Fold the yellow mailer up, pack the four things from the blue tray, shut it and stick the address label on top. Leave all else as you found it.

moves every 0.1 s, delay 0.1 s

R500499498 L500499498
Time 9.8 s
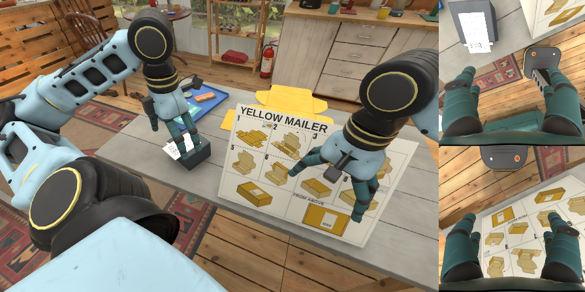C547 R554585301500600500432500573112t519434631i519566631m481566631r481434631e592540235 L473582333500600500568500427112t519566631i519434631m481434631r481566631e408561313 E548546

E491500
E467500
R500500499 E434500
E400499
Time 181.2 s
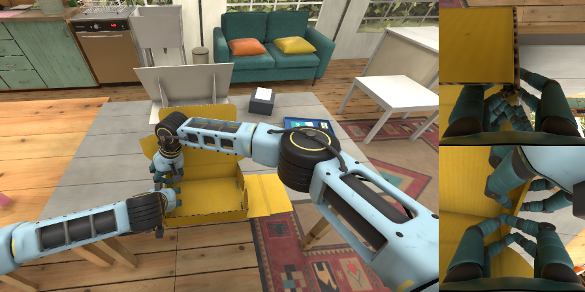C546 R456633339472596500414475456000t519489629i519497621m481508628r481498624e539567304 L459642328495579560400500491003t518511628i519492628m481493629r481512629e393587262 E494546

Rt500504499i500501502m500493497r500501500
Rt500498502i500510506m500503501r500492504
Rt500497502i500512507m500505502r500491504
Rr500491504 Lt500482490i500521489m500532476r500466476
R502493498501499501500i500511506m500501500r500492503 Lt500487493i500513494m500526483r500472482
R504482498501497501500t500508496i500502501m500488494r500503499 Lt500491496i500507498m500521488r500477487
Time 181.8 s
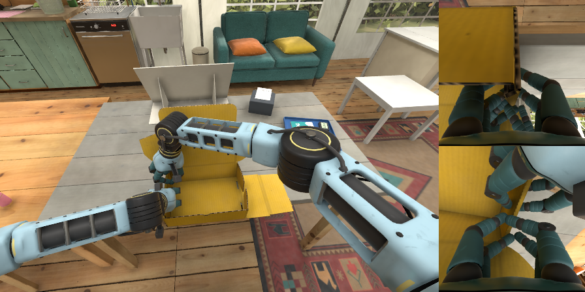C546 R456633339472596500414475455000t519486631i519498622m481512630r481497625e539567304 L459642328495579560400500491003t518511628i519492628m481493629r481512629e393587262 E494546

R509477496505489504500t500513494i500494498m500481490r500511495 Lt500493497i500503500m500517491r500481490
R516479495510478507500t500510496i500493498m500486494r500511496 Lt500496498i500502500m500514492r500484492
R522485493514469510500t500502499i500499501m500495499r500504500 Lt500497499i500501500m500512494r500486494
R525490493515464512500t500497501i500507504m500503502r500495503 Lt500498499i500501499m500511494r500488494
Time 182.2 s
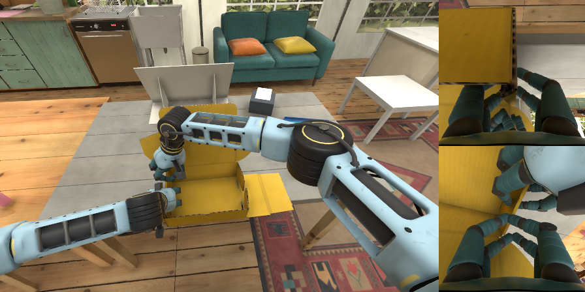C546 R460627338467594503423475441000t519491629i519501624m481507628r481496626e550564306 L459642327495579561400500491005t518511628i519490629m481492629r481512629e393587262 E494546

R522493494516463513500t500497502m500503502 Lt500499500m500511495r500489495
R517494495516462513500t500498501m500502501 Li500501500m500510495
R504496497516462513500t500502499i500499500m500497499r500502499 Lt500499500i500501500r500490496
R489499499516462512500t500506497i500492497m500491496r500508497 Li500499500m500509496
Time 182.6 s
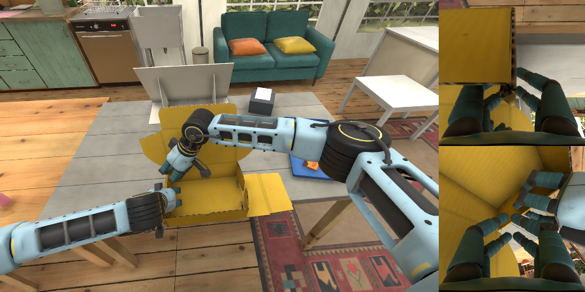C546 R465624336453588502459480411003t519488631i519507628m481510630r481492628e563567307 L459642327495579561400500491007t518512629i519489629m481491629r481512629e393587262 E494546

R475501503517463512500t500506498i500492498 Lt500499500r500491496
R465503504517463512500m500494498
R470502504513472510500t500499501i500501502m500500501r500500501 Lt501500500i500504498r500492496
R482502501508483507500i500502501m500502501r500499501 Lm500508496
